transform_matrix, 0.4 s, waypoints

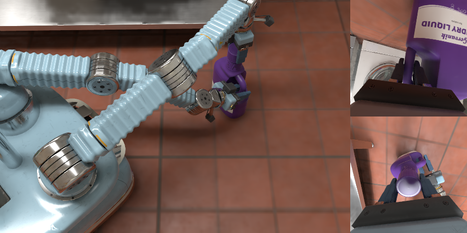R 716 -201 313, 0 0 -100, -42 -91 0, 57. L 703 -266 162, 87 -17 -46, 20 98 0, 26. Camera 5 -682 1341, 33 38 -86, 72 -70 -3
right matrix: 0.908 -0.419 0.001 0.716 -0.419 -0.908 0.004 -0.201 -0.001 -0.004 -1.000 0.313; gripper: 0.057
left matrix: -0.451 0.196 0.871 0.703 0.091 0.981 -0.174 -0.266 -0.888 0.001 -0.460 0.162; gripper: 0.026

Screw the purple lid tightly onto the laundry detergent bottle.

right matrix: 0.908 -0.419 0.002 0.716 -0.419 -0.908 0.003 -0.201 0.001 -0.003 -1.000 0.299; gripper: 0.048
left matrix: -0.450 0.196 0.871 0.703 0.090 0.981 -0.174 -0.266 -0.889 0.000 -0.459 0.162; gripper: 0.000
